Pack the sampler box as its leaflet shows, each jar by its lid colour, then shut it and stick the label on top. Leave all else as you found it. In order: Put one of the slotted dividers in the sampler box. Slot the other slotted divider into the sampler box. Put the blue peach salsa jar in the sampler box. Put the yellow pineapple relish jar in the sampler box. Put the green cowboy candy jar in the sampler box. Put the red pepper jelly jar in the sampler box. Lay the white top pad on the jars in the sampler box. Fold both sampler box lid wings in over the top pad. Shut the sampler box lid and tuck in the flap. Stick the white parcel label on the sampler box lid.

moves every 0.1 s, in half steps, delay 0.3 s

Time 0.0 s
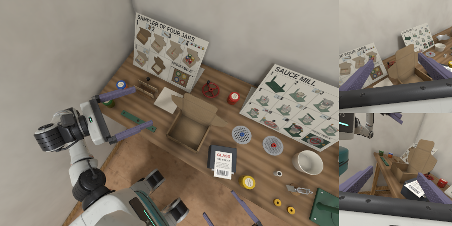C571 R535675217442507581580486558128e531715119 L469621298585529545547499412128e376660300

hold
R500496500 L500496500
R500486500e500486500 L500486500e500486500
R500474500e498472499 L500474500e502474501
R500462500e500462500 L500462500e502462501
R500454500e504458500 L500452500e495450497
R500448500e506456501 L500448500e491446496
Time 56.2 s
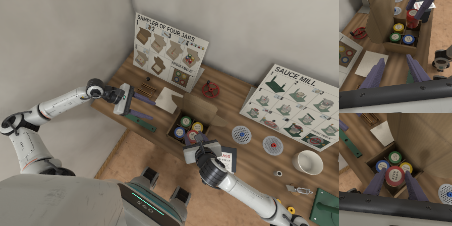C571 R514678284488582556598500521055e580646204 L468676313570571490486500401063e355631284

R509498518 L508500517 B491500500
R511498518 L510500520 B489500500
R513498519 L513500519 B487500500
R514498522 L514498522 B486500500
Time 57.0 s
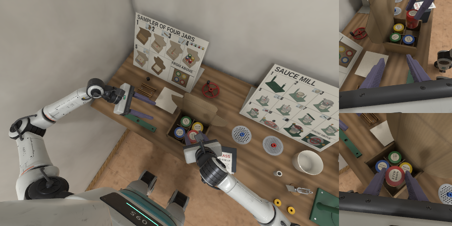C571 R514678284488582556598500521055e576645197 L468676313570571490486500401063e358638280

R516498527 L514500526 B484500500
R516498527 L517500525 B485500500
R515500525 L517500525 B485500500
R513498524 L515500525 B486500499
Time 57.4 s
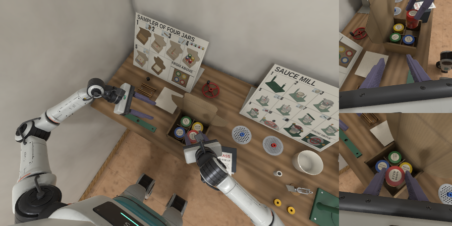C571 R514678284488582556598500521055e572644193 L468676313570571490486500401063e360642278

R512498521 L511498523 B487500500
R513498519 L510500520 B488500500
R511500518 L511500518 B489500500
R508498515 L508500515 B491500500
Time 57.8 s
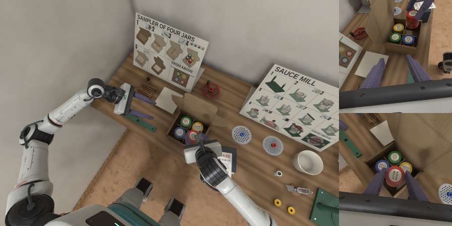C571 R514678284488582556598500521055e568643189 L469676312570571490486500401063e362643275

R508498512 L508500512 B493500500
R505498509 L505500509 B495500500
R502498505 L504500506 B497500500
R502498501
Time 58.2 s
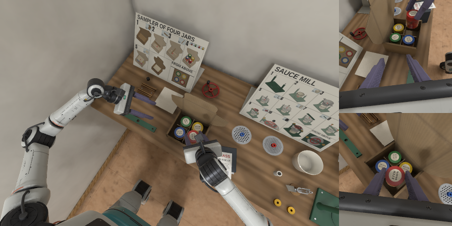C571 R514678283488582556598500521055e565643187 L468676312570571490486500401063e364644274

hold
R500500500
hold
hold
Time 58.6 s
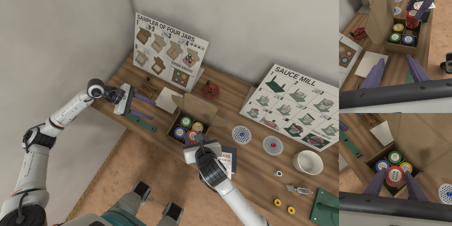C571 R514678284488582556598500521055e565643187 L468676312570571490486500401063e364644273

hold
R498524499 L500500504494494495463
R497552501 L499500506488488488500
R497566501 L499502511483482483500
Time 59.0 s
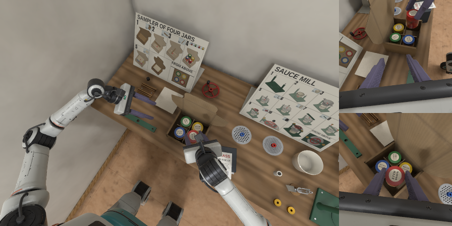C571 R514678284488582556598500521055e565643187 L468676312570571490486500401063e364644273

R500564500 L499502513481478480500
R500550500 L499502513479478479500
R500534500 L500502513479478479500
R500526500 L500502513479476479500
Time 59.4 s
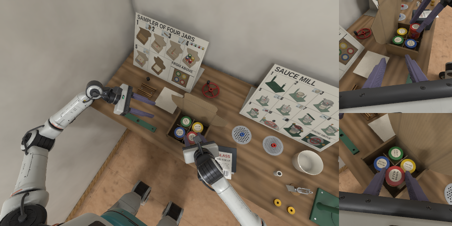C571 R514691284488582556598500521055e563649184 L468676315579561492498489401034e361647270

R499524497498500499510 L501502512478476481500
R498512499498500499508 L501504512478476481500
R500502500 L501504512478474481500
L499506511478474481500
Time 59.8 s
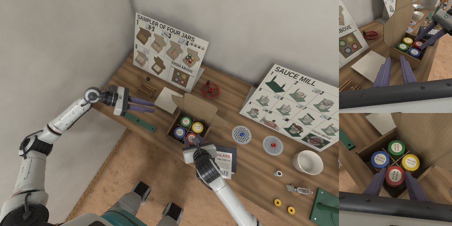C571 R514698284488582556598500521055e562651183 L468677317588547497512473405026e357650265

L499506511480474482500
L502508510480474482500
L502508510479474484500
L502510510477474483500
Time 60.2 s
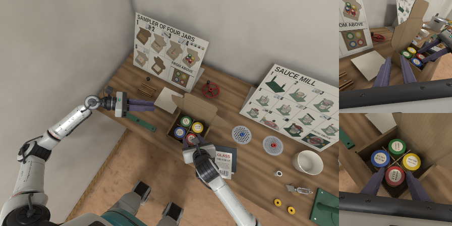C571 R514698284488582556598500521063e562651183 L468678320593535508525455414026e354654260

R500496500 L502508510479474484500
R500478500 L503510508478474485500
R500454500 L501512507478472485500
R503436499503500499500 L502514505478472485500
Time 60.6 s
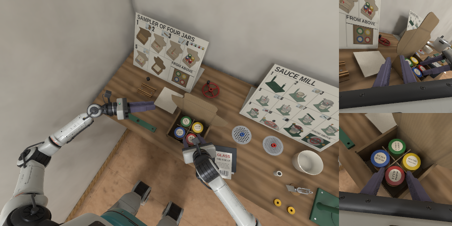C571 R514698284488582556598500521063e562651183 L469680322594525522533438429026e352658255

R506430501504496500461 L502514505480472486500
R520442500511488501500 L504514506479472488500
R532456502517482501500 L505516504477472487500
R539468501523478502500 L505514504477472487500
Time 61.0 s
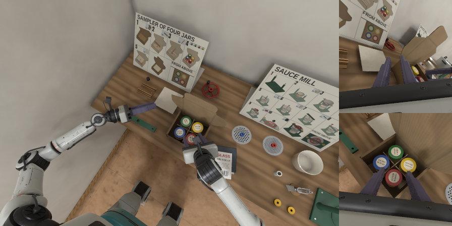C571 R514686284488581557598499522063e564647184 L469682323590520538539424448026e350659252

R542470500526474501500 L501516503479472488500
R544470501526474501500 L498518504478470490500
R541466501526474501500 L502522501476472491500
R540462505526474501500 L504524502477472492500
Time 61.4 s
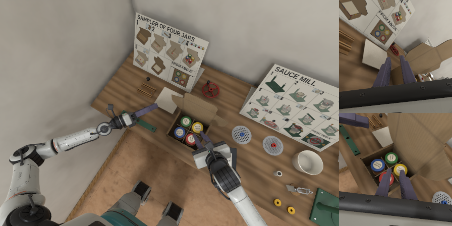C571 R522677284477571566593496537024e570644173 L470686324583519553539413470026e349650258

R538458509526474501500 L504524500477472492500
R533452513526474501500 L503524497477470492500
R529446518526474501500 L504522495477472492500
R523440526527474499500 L505524494475472493500
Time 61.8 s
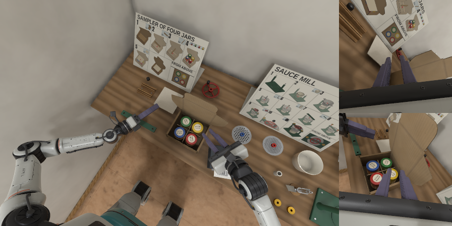C571 R531669285463557573584488553024e574642164 L470691324571524566537407494026e353652261

R519436531527474499500 L505524494477472494500
R519432531526474501500 L505526494477472494500
R517434530524476500500 L505526494477472494500
R513448524520480500500 L505520494482478496500
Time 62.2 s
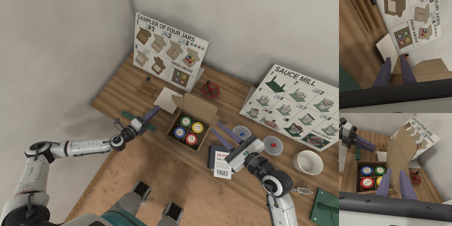C571 R537656290448543574573477564024e573643167 L472696323558533575530406518026e360658261

R508464517515486500500 L503514495488484497500
R503480508 L501506498492492498500
R501494503 L500502500
L500498500500500500500
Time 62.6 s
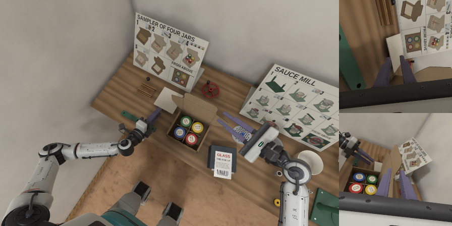C571 R540645295437531571563467571024e570643176 L472701322546541578522409535026e367664261

L500500500
R497502503 L502502501
R485508517 L509514513
R473516534497502501492 L517524525
R470518537 L519526531
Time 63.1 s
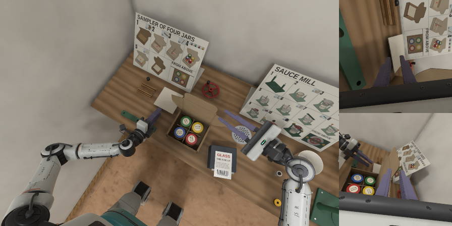C571 R540644296437531571563467570024e570643177 L472701322546543578521410537026e368664261

R476514528501500498500 L518518528503500499500
R484508515510496489500 L515508525
R490502502517492482500 L512504521500500500474
R493500497522490477500 L507502514
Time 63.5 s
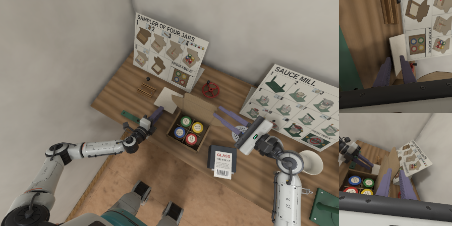C571 R534647302437531571563468570016e567644182 L476705327546542578521409537026e372667261

R493500497523488473500
R493502497523488473500
R492502494523488473500
R493504492524488472500
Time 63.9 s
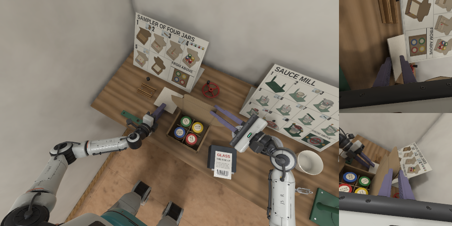C571 R533648302437531571553450569017e566645182 L478706331546542579521409536025e375667262

R494504493524488472500
R494506493524488472500
R496506494524488472500 L499506497497500501500
R496508494524488472500 L497492497503500497500
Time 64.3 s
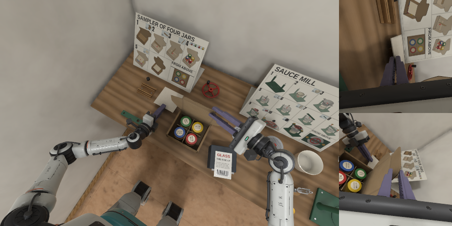C571 R531648301437531571535429562018e566647181 L478705331546541579520409535005e375667262

R496508494524490472500 L495476491511500494500
R496510494524490472500 L492462485518500491500
R496510494524488472500 L488454479521500488500
R496512494524488472500 L481448460518500489500e469500481
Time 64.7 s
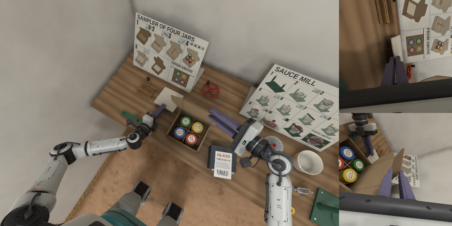C571 R530649299436531571514414550018e566649179 L478703331547536581518407531003e373668261

R496514494523490473500 L473458439510500493500
R496516494519492478500 L468464421503500497500
R496516494516492479500 L468468412
R498518495517490477500 L487474410
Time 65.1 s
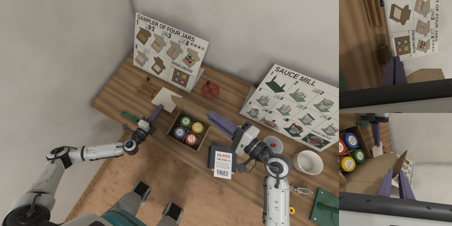C571 R529651297436530571492406533018e565651177 L475693324549522584511402518002e367668256

R497520497519490474500 L514478414
R499520497522488473500 L548484425
R499520497522488473500 L575492438e582552481
R500518500517492477500 L589496446e596550483
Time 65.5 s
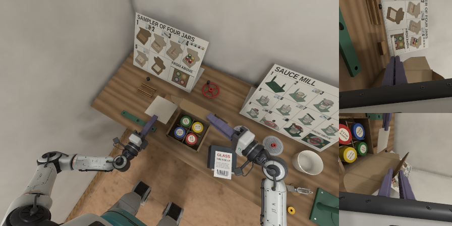C571 R528653296437530571475405518017e564653176 L470686305549521584510402518002e363670250

R500514500511494485517 L592496450e598542479
R500504500501498498500 L591498452e597534477
R502496501489504510500 L586498456
R501488503483508518500 L571500467
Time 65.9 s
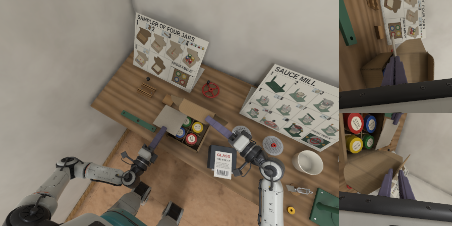C571 R528657296437531571457410501017e563655175 L486685291549520585510402518002e383681245

R501484503478510523500 L548500478
R503486503477512525500 L525502489
R505486503477512525500
R505486503477512525500 L500500500
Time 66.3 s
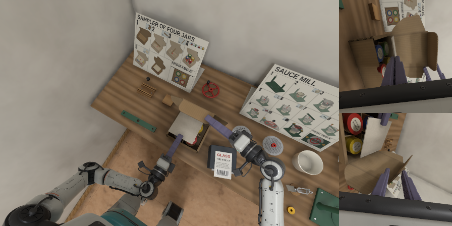C571 R528655296437531571466407510034e564654176 L503684283549520585510402518002e399685241

R508486502480510524500
R511486494485508517500
R518486484490504511466
R527490471493504506500
